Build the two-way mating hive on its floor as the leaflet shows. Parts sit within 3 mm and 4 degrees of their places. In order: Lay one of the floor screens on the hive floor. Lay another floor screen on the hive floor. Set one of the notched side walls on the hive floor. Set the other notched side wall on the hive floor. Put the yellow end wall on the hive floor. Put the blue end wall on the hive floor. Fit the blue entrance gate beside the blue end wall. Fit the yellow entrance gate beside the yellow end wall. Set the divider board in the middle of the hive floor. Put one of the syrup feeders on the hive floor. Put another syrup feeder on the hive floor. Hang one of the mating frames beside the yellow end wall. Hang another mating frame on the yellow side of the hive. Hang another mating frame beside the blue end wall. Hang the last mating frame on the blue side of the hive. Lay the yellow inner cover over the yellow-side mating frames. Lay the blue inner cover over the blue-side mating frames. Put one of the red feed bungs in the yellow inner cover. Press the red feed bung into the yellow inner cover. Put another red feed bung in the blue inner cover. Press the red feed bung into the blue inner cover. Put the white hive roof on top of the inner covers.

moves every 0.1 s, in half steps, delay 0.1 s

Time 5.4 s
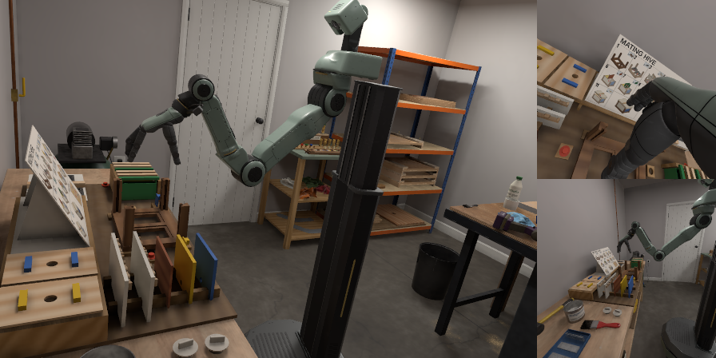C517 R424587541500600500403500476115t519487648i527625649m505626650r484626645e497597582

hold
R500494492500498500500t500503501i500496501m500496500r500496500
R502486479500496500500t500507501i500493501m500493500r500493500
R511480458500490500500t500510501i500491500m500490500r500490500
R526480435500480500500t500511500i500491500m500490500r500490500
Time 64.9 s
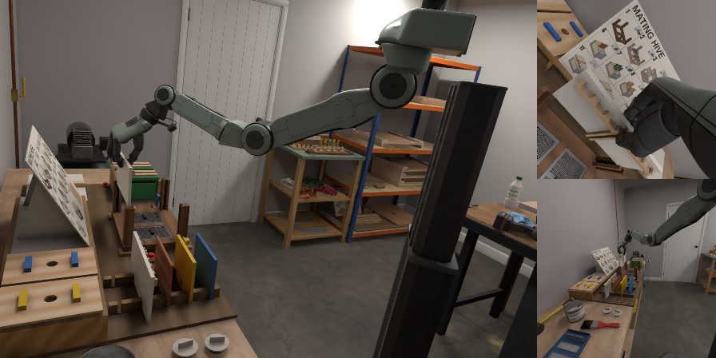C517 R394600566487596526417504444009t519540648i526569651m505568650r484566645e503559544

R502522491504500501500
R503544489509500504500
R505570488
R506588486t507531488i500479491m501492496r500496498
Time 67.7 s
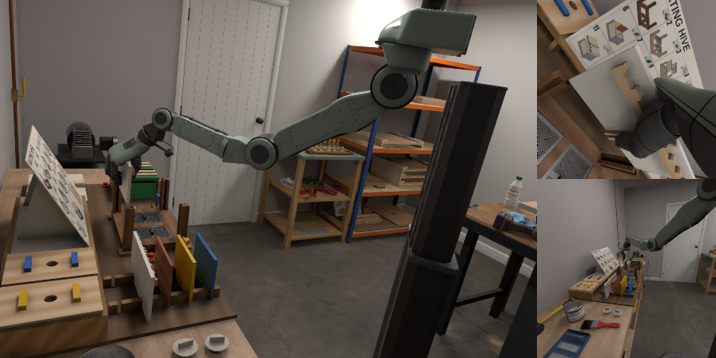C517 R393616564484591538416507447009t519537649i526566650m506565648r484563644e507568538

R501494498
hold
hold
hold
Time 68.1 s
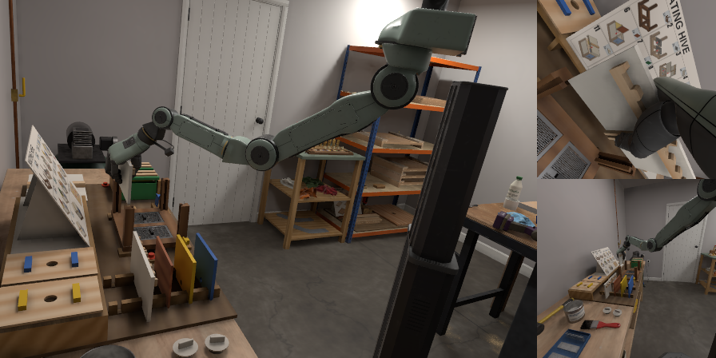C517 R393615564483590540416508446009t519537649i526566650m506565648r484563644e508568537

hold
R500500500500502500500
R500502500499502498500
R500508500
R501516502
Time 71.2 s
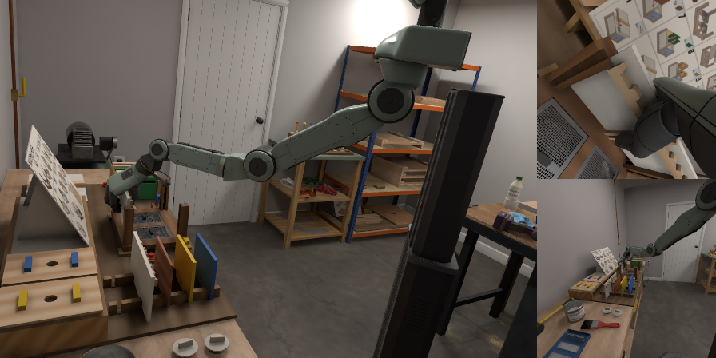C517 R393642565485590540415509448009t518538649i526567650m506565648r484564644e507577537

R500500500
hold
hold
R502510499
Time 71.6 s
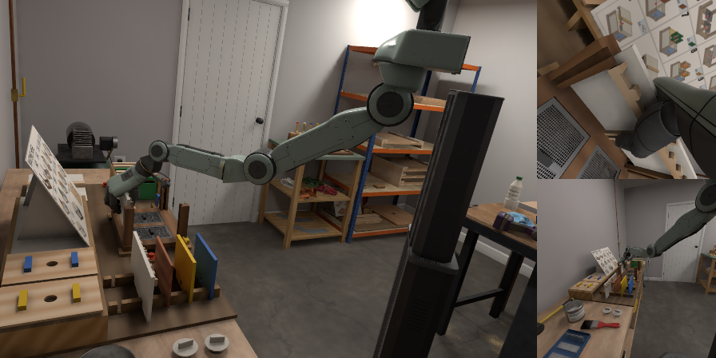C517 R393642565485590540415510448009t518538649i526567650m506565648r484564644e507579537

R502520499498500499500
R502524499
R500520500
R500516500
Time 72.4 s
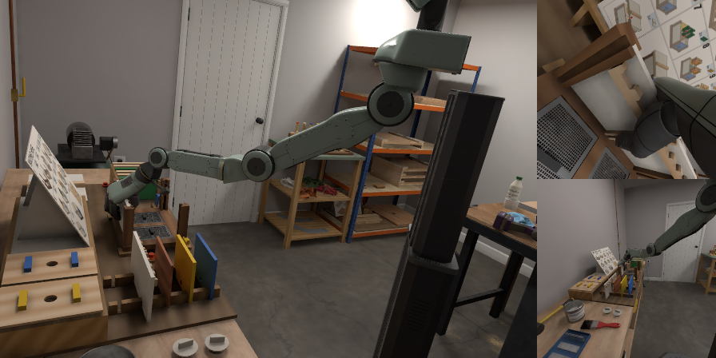C517 R393649564486591539415509447009t518538649i526567650m506565648r484564644e506577538

R500504500500500500500
hold
R502504499
Rt501525491i498485494m501495497
Rt500509498i499495498m500498499r500499500
Rt500499500i500501500m500501500r500501500
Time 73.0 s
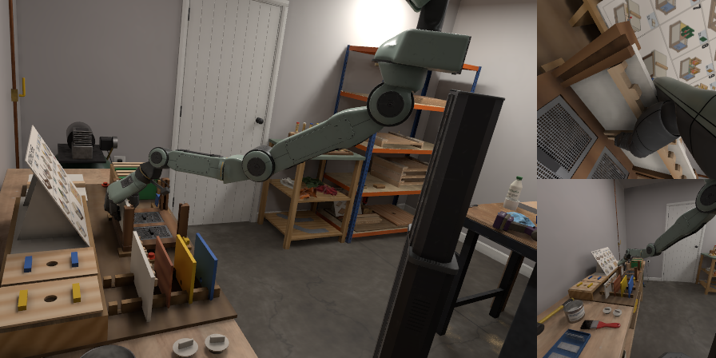C517 R393648565485591539415509447009t519537649i528567650m505565648r484563644e506578538

hold
Ri501501500m500501500r500502500
Rt500500499m500501500
Rt500498500i500502500m500503500r500503500
Rt500495499i500508499m500508500r500509500
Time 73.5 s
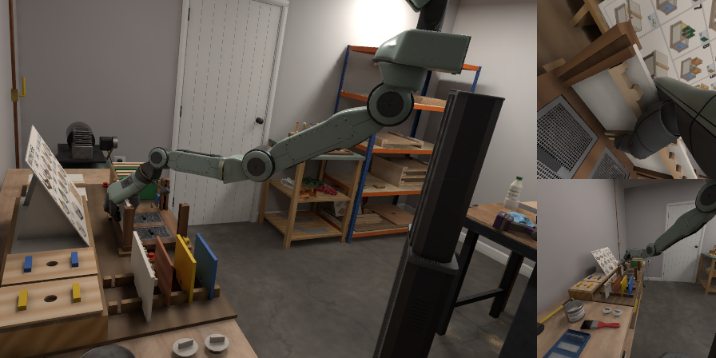C517 R393649564485591539416509447014t519535649i529569650m505567648r484566644e506577538

Rt500494499i499512499m500511501r500513501
Rt500498500i499509500r500511501
Rt500501500m500505501
Ri499500501r500503500
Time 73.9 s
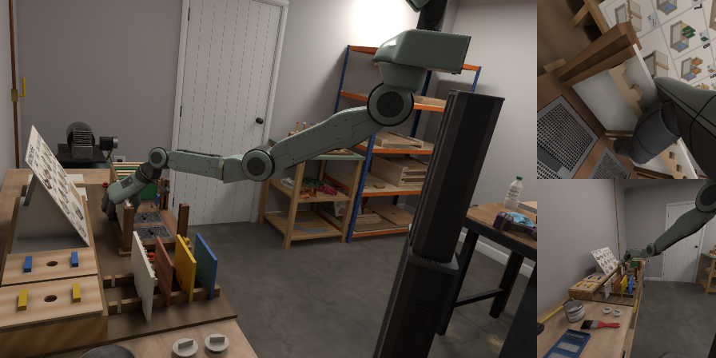C517 R394649564486591539416509447030t519530649i528580650m505578649r484579645e506577538

hold
Rt500501500i500499500
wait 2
R502482501
R502460501
R502438501
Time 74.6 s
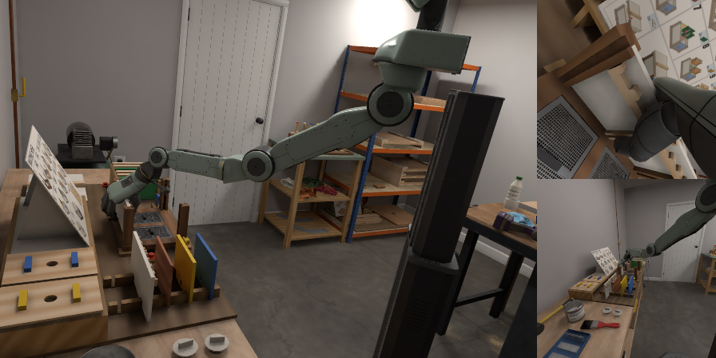C517 R394647564486591539416509447028t519532649i527579650m505579649r484581645e507578538

R502422501
R502418501
R500420500t500499500i500502500m500502500r500501500
R499432498498500499500
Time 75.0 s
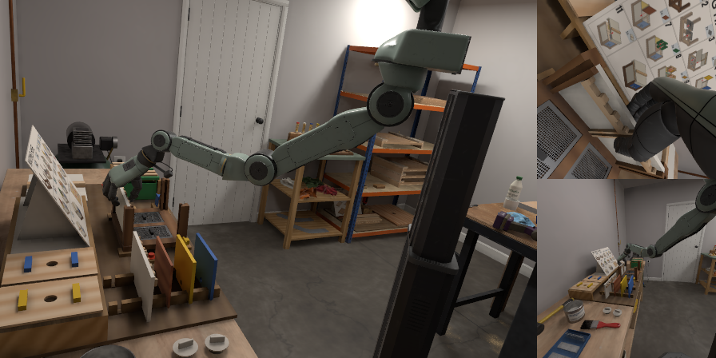C517 R394632565485591539416509447028t519532649i527579650m505579649r484581645e508580537

R500448494493500498500
R509458479486502494500
R518462458480502489500
R527466439473502485500
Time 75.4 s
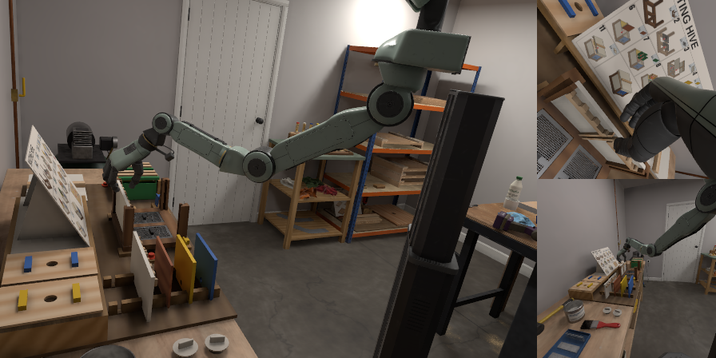C517 R395619562487593534416508447030t519531649i527581650m505581649r484581645e507578538

R535470422469502484500
R539476415467502484500
R543484414466502482500
R545490413466504482500
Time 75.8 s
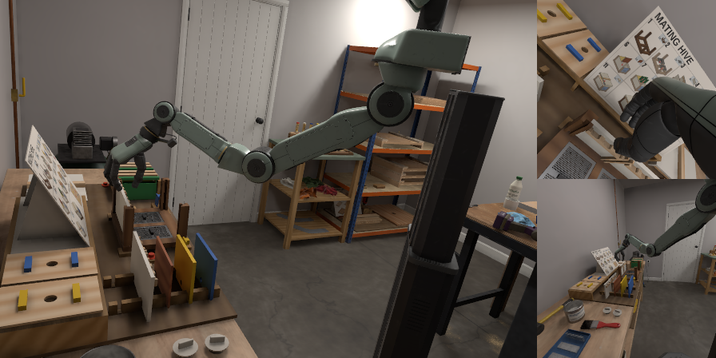C517 R403613546498599513416506447031t519531649i527581650m505581649r484581645e506578536

R545496413466504482500
R547502413466502482500
R546504411464502483500
R547510413464502483500
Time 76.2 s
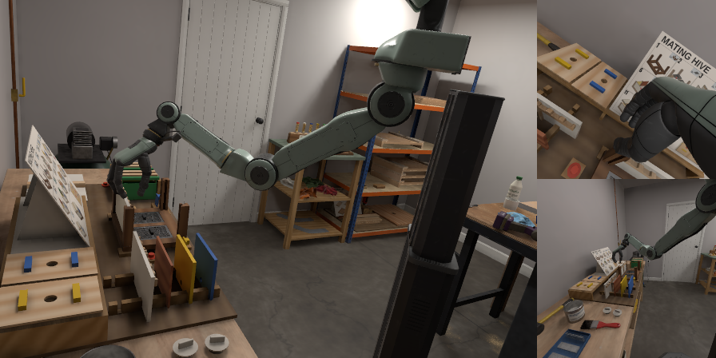C517 R414611526511599489415503448031t519531649i527581650m505581649r484581645e509583533

R547514413465502485500
R547520413465502485500
R545526415466502482500
R544534418467502484500
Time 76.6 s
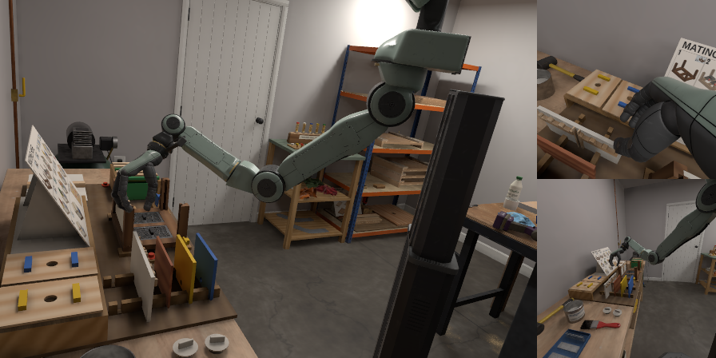C517 R425614505522591464414500449031t519531649i527581650m505581649r484581645e516591529

R541540422465504485500
R533548437469504486500
R523552454474502488500
R512548474481502493500
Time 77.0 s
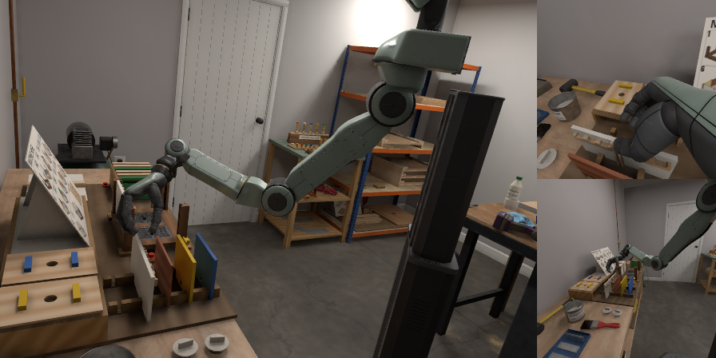C517 R434622488531576443413498451031t519531649i527581650m505581649r484581645e524598525

R504538491491502496500
R502522499
hold
hold
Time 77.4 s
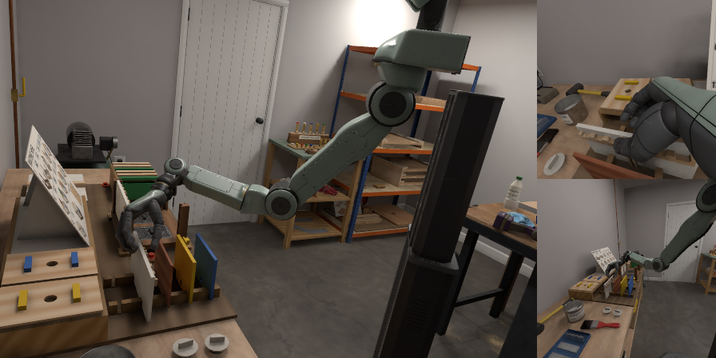C517 R436630484533570436413497452031t519531649i527581650m505581649r484581645e526600524

R500498500500500500500
R500502500
R498512501
R499522502
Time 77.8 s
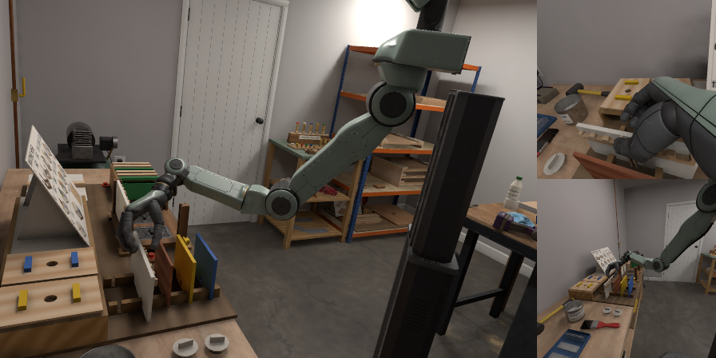C517 R436630484533570436413497452031t519531649i527581650m505581649r484581645e526600524

R499526502500498500500
R499528502
R501526502
R501520502
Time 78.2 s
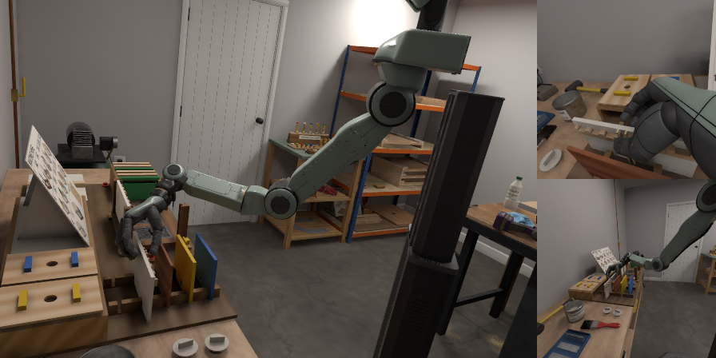C517 R436635484534569436413497451031t519531649i527581650m505581649r484581645e526599524

R500510500
hold
hold
Rt500502500i500498500m500499500r500499500
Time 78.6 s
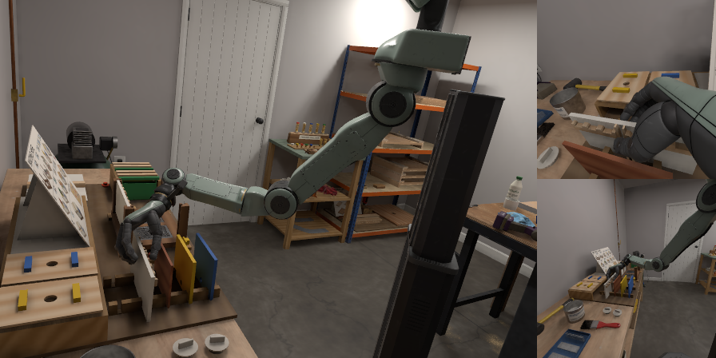C517 R436638485534570436413497451031t519531649i527581650m505581649r484581645e526599524

Rt500505500i500495500m500496500r500495500
Ri500495500
Rt500504500i500495500m500496500r500495500
Rt500504500i500495500m500496500r500495500
Rt500504500i500495500m500496500r500495500
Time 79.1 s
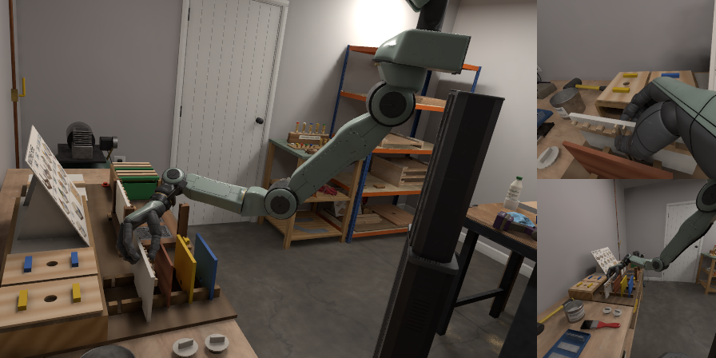C517 R436638485534570437413497451021t519536649i527576650m505577649r484576645e526599524

Rt500504500i500494500m500496500r500495500
Rt500499500i500499500m500496501r500495500
Rm500496501r500495500
Rm500495500r500501500
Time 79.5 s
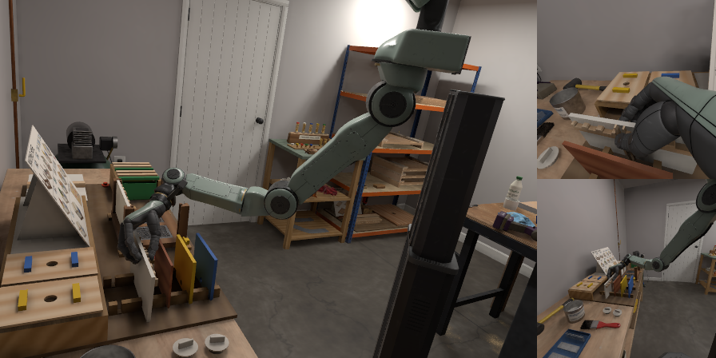C517 R436638485534570437413497451015t519538649i527572651m505572650r484571646e526599524

Rm500494500r500501500
Rt501513497i500493498m500497498r500498499
Rt502525492i499486495m500495496
Rt504533487i499483493m501492495r501496498
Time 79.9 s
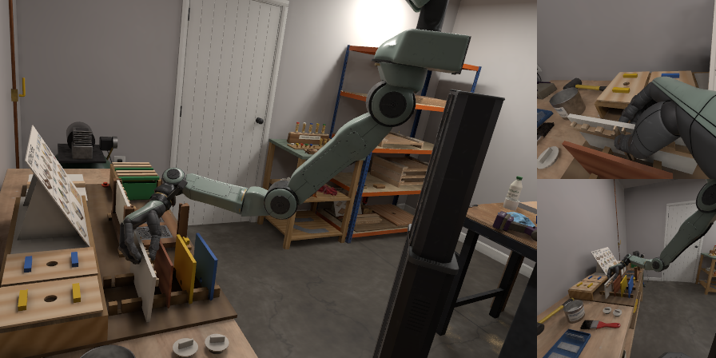C517 R435638485533570437413497451014t519537649i527570650m505569651r484570645e526599524

Rt503530488m501490495r501495498
Ri499483494
Rr500496499
R502500501
hold
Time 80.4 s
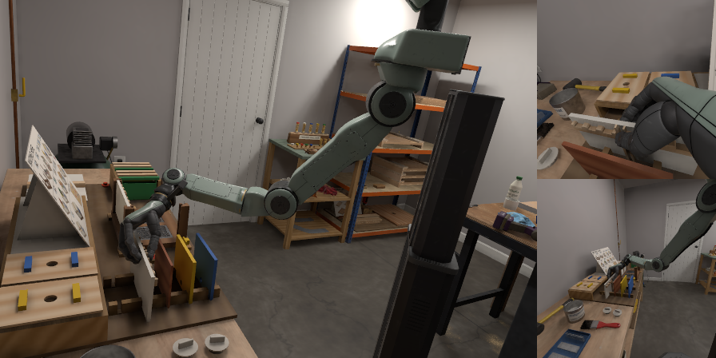C517 R435638484533570436413497451010t520541648i526570650m505570650r483569645e526600524

R502498501
R502482499
R500462500
R501448502500504500500
R503440503499512498500
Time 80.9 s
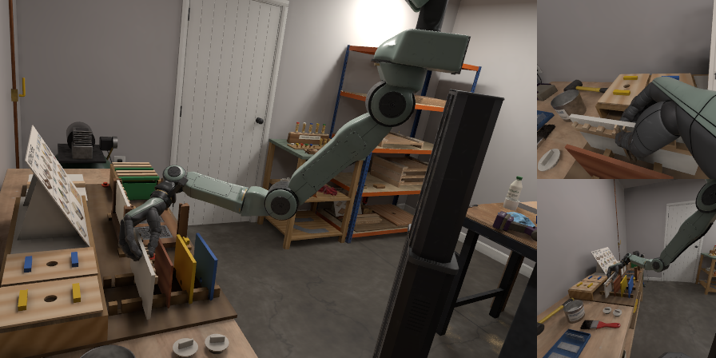C517 R435634484533570436413497451010t520541648i526570650m505570650r483569645e526600524

R506432507499520498500t501528489i500482493r501496498
R506424509500528500500
R507418511500534500500
R506416515499536498500
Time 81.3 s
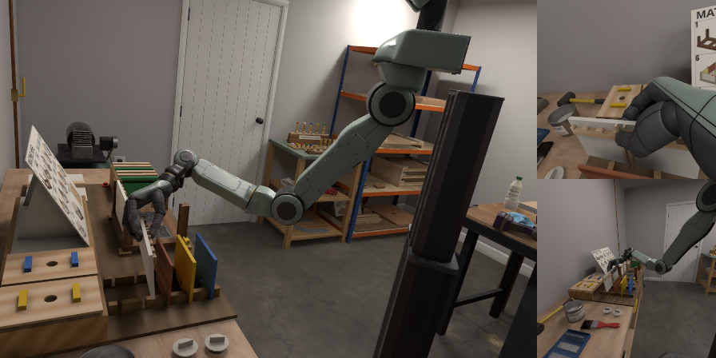C517 R436620486523570432406497465009t521542648i526570650m505569650r484568645e532604524

R508418521498534501500
R507422525498534501500
R508424529498536499500t499527489i501481492r500498499
R508426531500536500500
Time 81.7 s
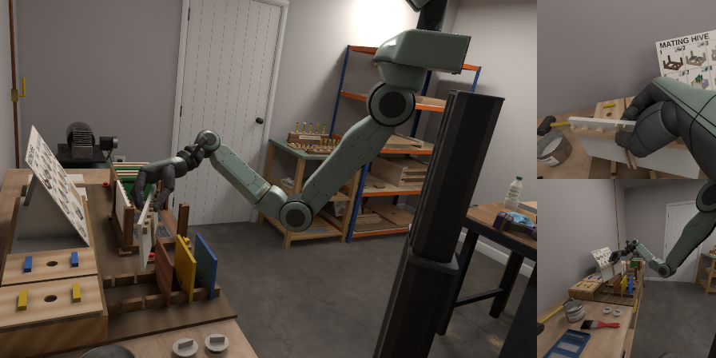C517 R436602490503570428400497492009t521542648i526570650m505569650r484568645e539608523

R508432535500534500500
R506434538500534500500
R505436542500534500500
R506440544499536498500
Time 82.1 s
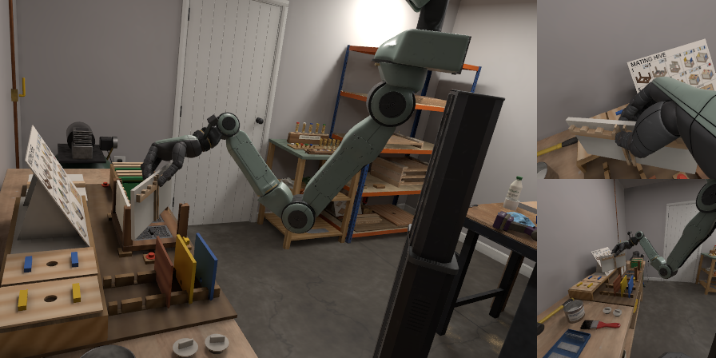C517 R437586498483569430402496520009t521541648i529569650m505569650r484569645e540608523

R506444546499536498500
R505448548500536500500
R504450553502534499500
R503454555502534499500
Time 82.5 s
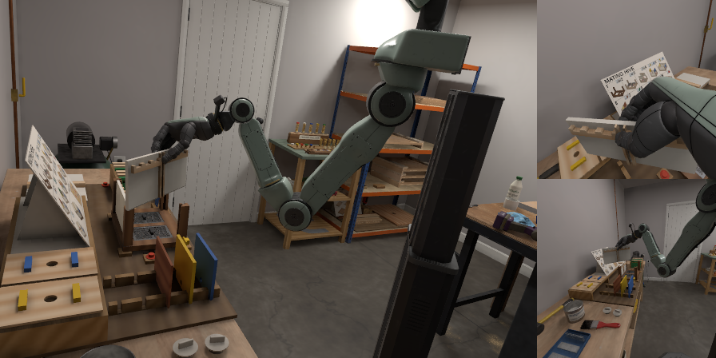C517 R438573509464569437412497547009t521541648i529569650m505569650r484569645e537607524

R501460558500536500500
R502464560500536500500
R502468562501536498500
R499472566502536499500
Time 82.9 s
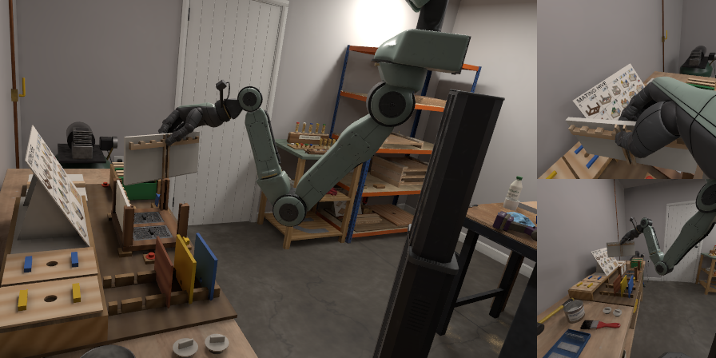C517 R438564522448569449428497569009t521541648i529569650m505569650r484569645e532604525

R499478571502536499500
R498484575501536498500
R496492578501536498500
R495500580502536499500
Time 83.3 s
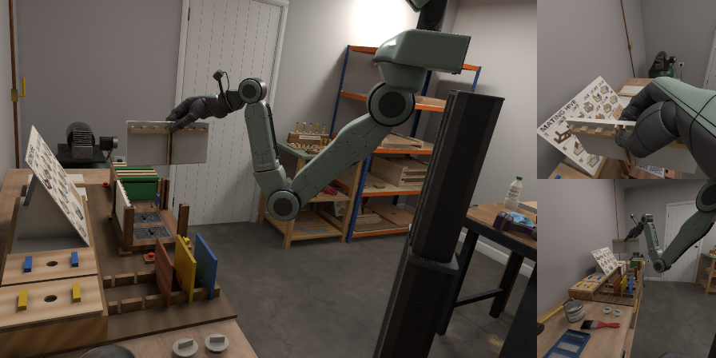C517 R437559538437569465449497586009t521541648i529569650m505569650r484569645e528601526

R494510585502538499500
R495520586500538500500t498527489m500491496r501496499
R494532585500536500500
R493544581502536499500
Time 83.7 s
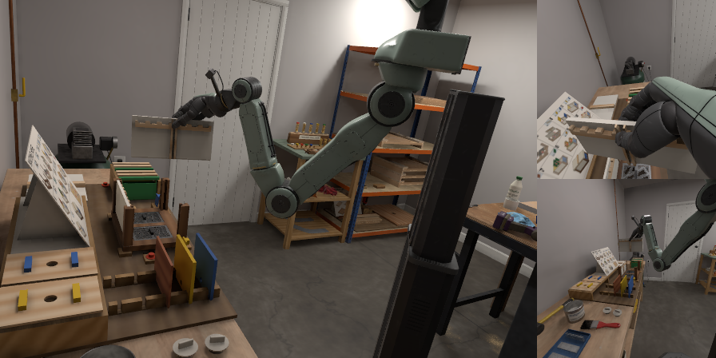C517 R436560558429569484475497597009t520541648i529569650m505569650r484570645e527600528

R492552571501538498500
R493556560501538498500
R494556545502536499500
R493554535502536499500
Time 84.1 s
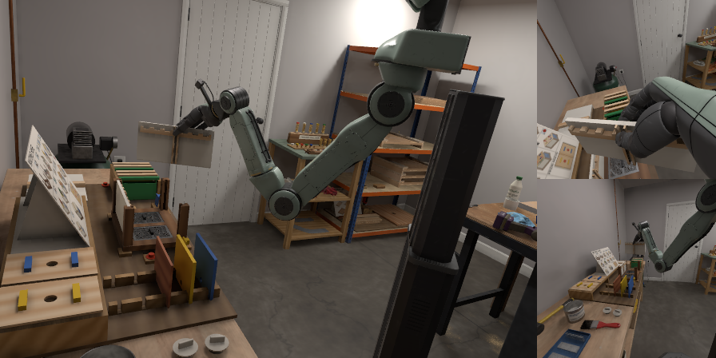C517 R434570575428569504503497600009t520541648i529569650m505569650r484570645e530602528

R494550524501538498500
R495544518499538498500
R495538512500536500500
R496534509499536498500
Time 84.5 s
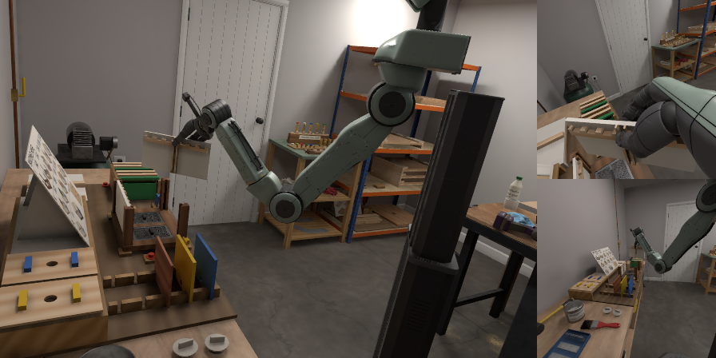C517 R433581582432569524531497595009t520541648i529569650m505569650r484570645e530602525

R497532505499536498500
R497528503500536500500
R496524501500536500500
R496522501499536498500
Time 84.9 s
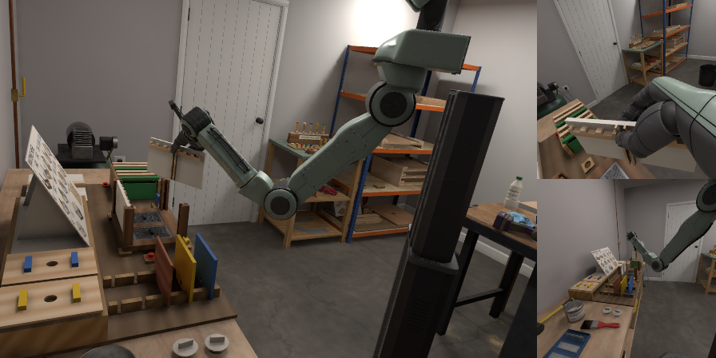C517 R433588584441569542556497583009t520541648i529569650m505569650r484570645e524599523

R496518499499536498500t499527490m501491496r500495498
R496516499500536500500
R498516499498534501500
R498514499498532499500
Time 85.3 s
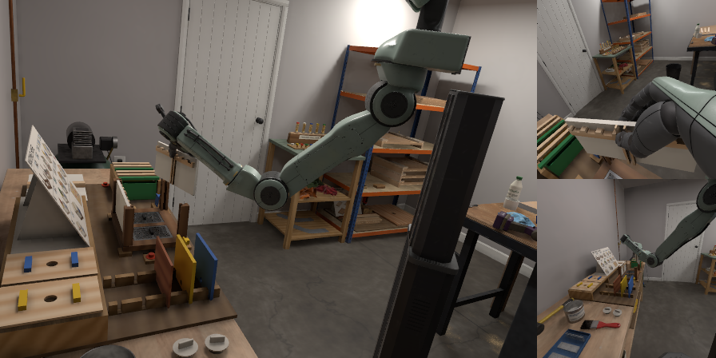C517 R433593585455569557577497564009t520540648i529569650m505569650r484570645e515591521

R498512499499524498500
R499514498500514500500
R502510499
hold
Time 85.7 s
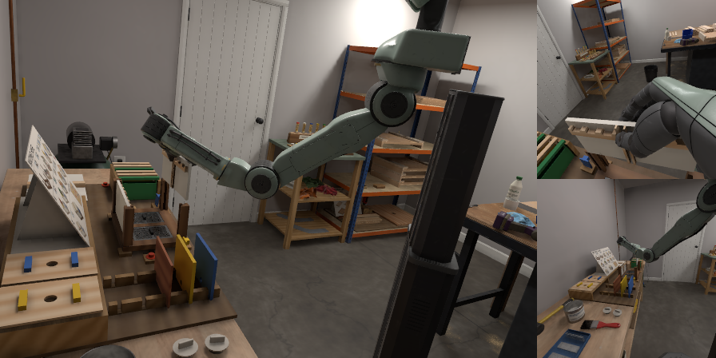C517 R433596585467569564587497549009t519540648i529568649m505569650r484570645e509585522

hold
hold
R498502501500504500500
R498504499501510498500
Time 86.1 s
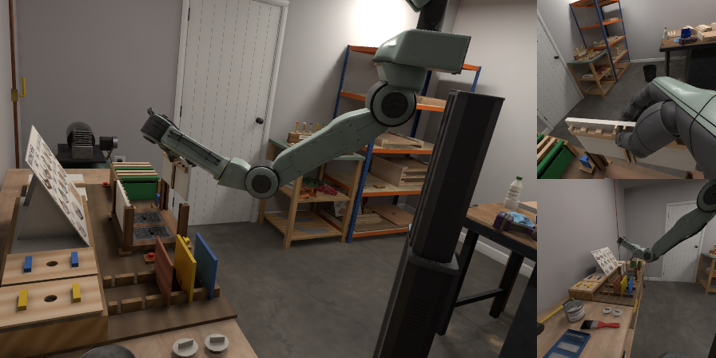C517 R433597585467569564587497548009t519540648i529568649m505569650r484570645e509585522

R498502499501512498500
R498502501502510499500
hold
R502498499
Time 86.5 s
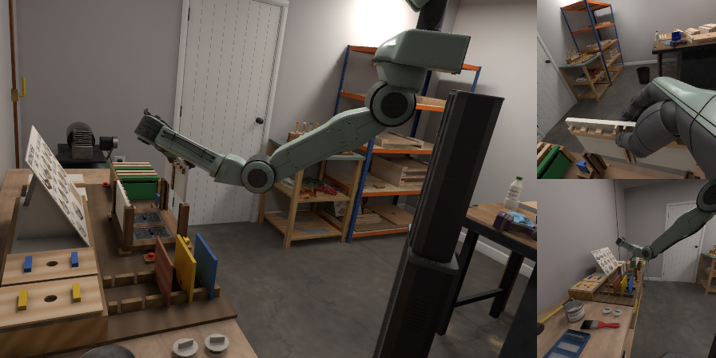C517 R433598585473569567591495541009t519540648i529568649m505569650r484570645e505581522

hold
hold
hold
R500500500500502500500
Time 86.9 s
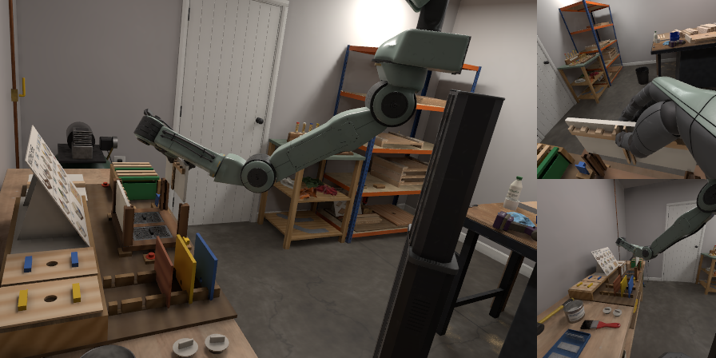C517 R433597585473569568591495541009t519540648i529568649m505569650r484570645e505581522

R500508500
R500514500t500528489r501494498
R500518500
R502516499
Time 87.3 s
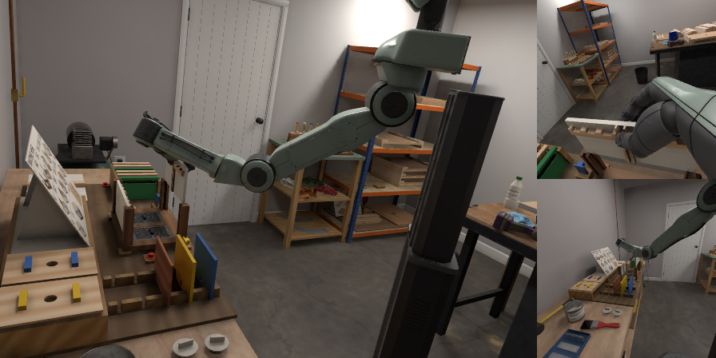C517 R433600585474569568591495540009t520540648i529568649m505569650r484570645e505580522

R502510499
hold
hold
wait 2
R499518498
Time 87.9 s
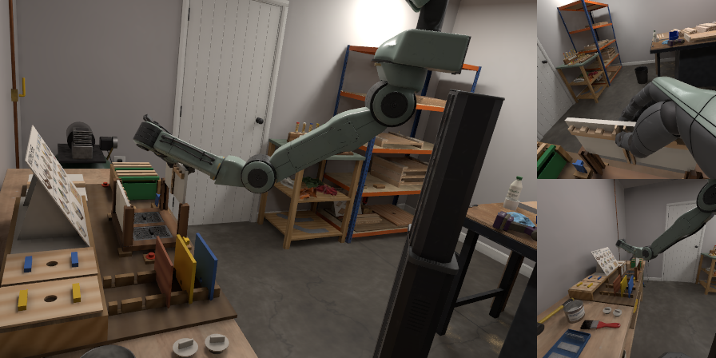C517 R433602585474569568591495540009t520540648i529568649m505569650r484569645e506581522

R499538498
R500560500
R500574500
R502580499
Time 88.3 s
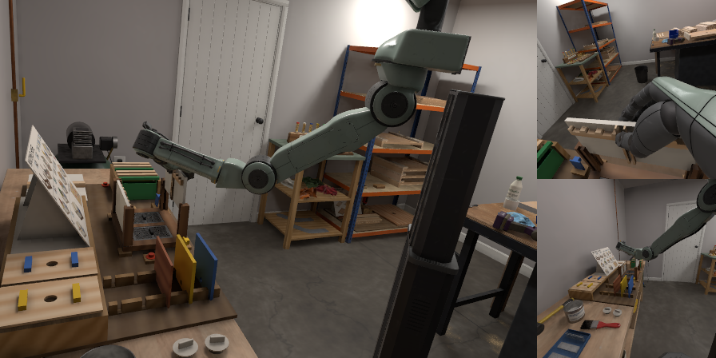C517 R433610585474568568591495540009t519540648i529568649m505569650r484569645e506582522

R502576499
R500564500
R500548500
R500532500
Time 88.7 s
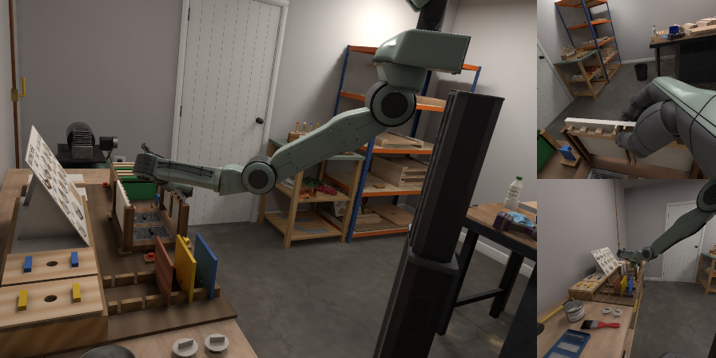C517 R433626585474568568591495540009t519540648i529568649m505569650r484569645e506581522

R500520500
R500510500t501528490m501492497
hold
hold
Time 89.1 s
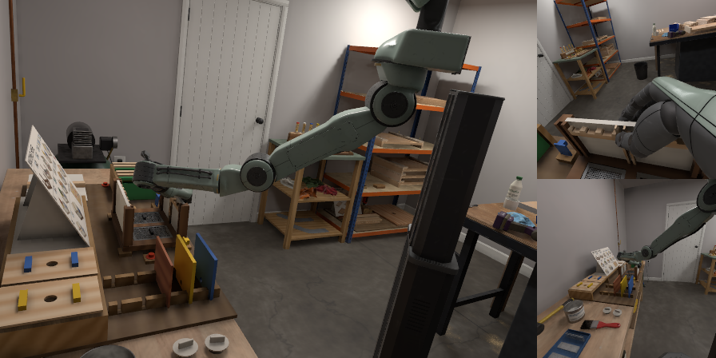C517 R433631585473568568591495540009t520540648i529568649m505569650r484569645e505580522

hold
Rt500514495i498491496m500496498r500497499
Rt500500499i500499500m500499500r500499500
Rt500499500i500501500m500501500r500501500
Ri501501500
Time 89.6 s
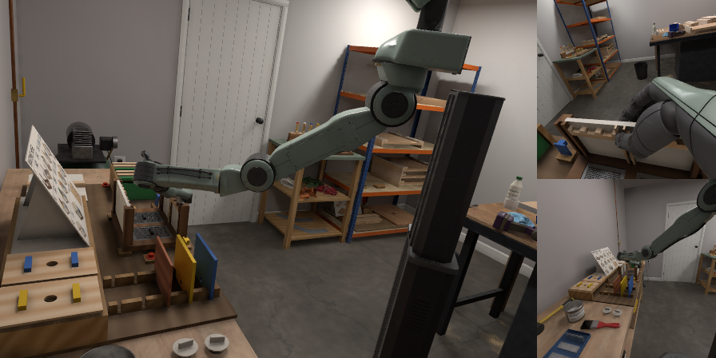C517 R433631585473568568591495541012t520538648i528569650m506569650r484570646e505580522

Rt500501500i500501500m500501500r500502500
Rt500500499i500501500m500502500
Rt500496500i500505500m500506500r500505500
Rt500492500i500510500m500509500r500509500
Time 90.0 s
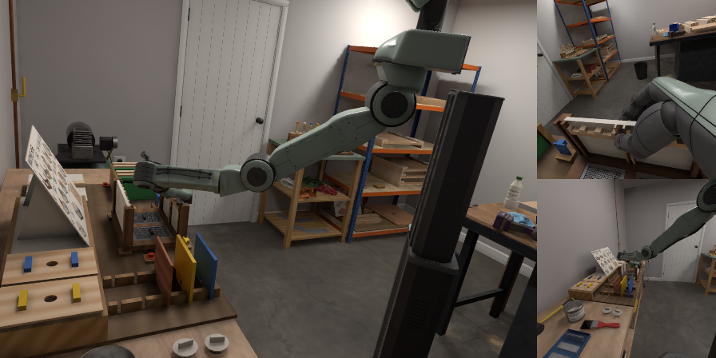C517 R433632585473568568591495540015t520537648i529571650m506572650r484572646e505580522

Rt500494500i499508500
Rt500498500
Rt500501500
hold
hold
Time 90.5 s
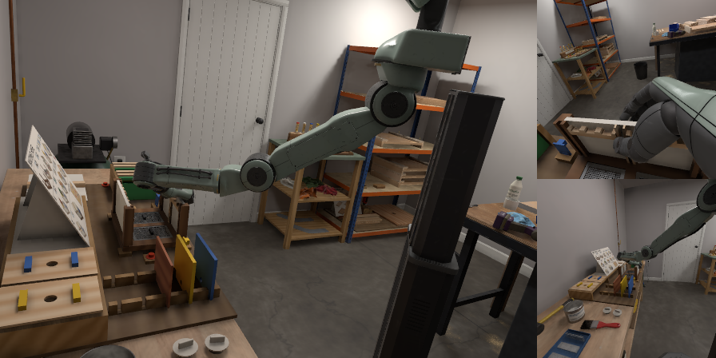C517 R433631585473569568591495540029t520532648i528579650m506580650r484580646e505580522

hold
R500480500
R500462500500498500500t499501500m500497499r500498500
R500460500499494498500m500499499r500497500
R502466501498488499500t500507499i499497499m500498499
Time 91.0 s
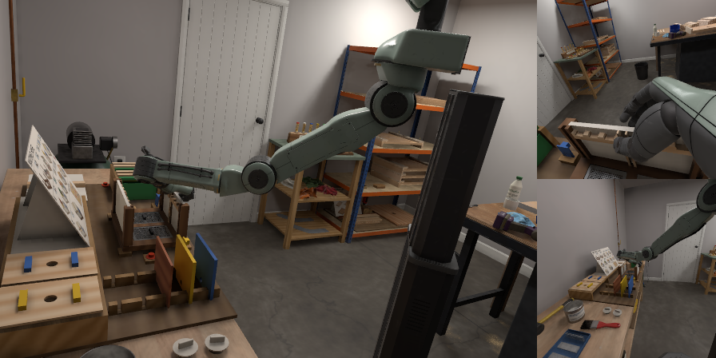C517 R433626585473569567591495542027t520532648i528579650m506579650r484579646e506582522

R502474501496480499500t500500501i499500500m500499500
R504480501495472497500t500499500m500501500
R504480501495468497500t501510497i500495499m500498499
R504478501497466497500t500501500i500501500m499500500
